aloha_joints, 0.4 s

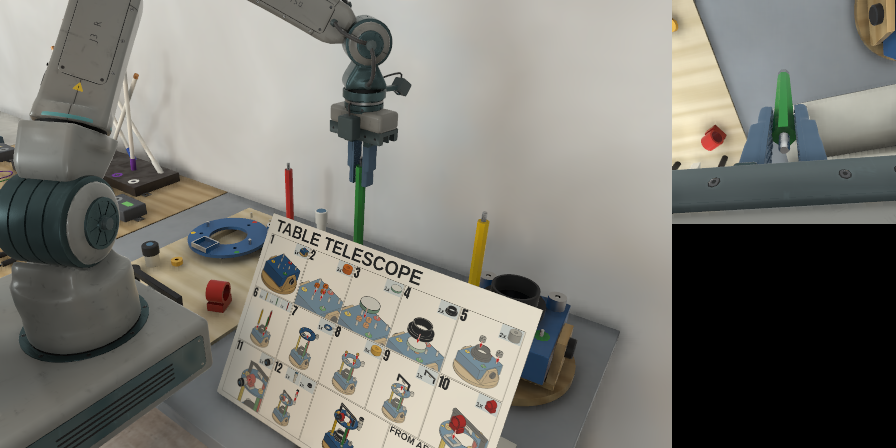R joints -26 30 -61 106 30 62 -39, 496 -161 290, 0 0 -100, -13 -99 0, 18. Torso joints 580. Base. Camera -198 -623 619, 72 53 -45, 60 -80 1
[-0.455, 0.525, -1.068, 1.852, 0.525, 1.081, -0.684, 0.16, 0.580, 0.000, 0.000, 0.000]

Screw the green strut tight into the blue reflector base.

[-0.173, 0.579, -1.022, 1.754, 0.546, 1.126, -0.956, 0.08, 0.579, 0.000, 0.000, 0.000]
